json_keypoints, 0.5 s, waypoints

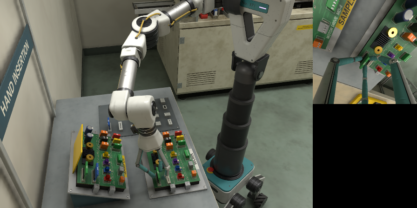R 612 60 60, -8 15 -99, -88 46 14, 26, tips 0 -17 199, 15 11 199, -20 11 200. Base. Camera 1062 547 892, -53 -58 -61, -74 68 -1
{"arm": {"points": [621.8, 42.4, 178.7, 632.5, 49.9, 57.2, 592.2, 71.1, 63.7], "thumb": [0.0, -16.8, 198.8], "index": [15.5, 10.7, 198.9], "middle": [-19.5, 11.2, 199.7]}, "base": [0.0, 0.0, 0.000]}

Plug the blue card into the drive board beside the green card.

{"arm": {"points": [612.8, 27.3, 216.4, 625.0, 37.1, 95.2, 582.3, 52.6, 100.8], "thumb": [0.0, -17.3, 199.3], "index": [14.5, 10.0, 198.6], "middle": [-19.2, 11.4, 198.9]}, "base": [-0.2, 0.0, 0.000]}
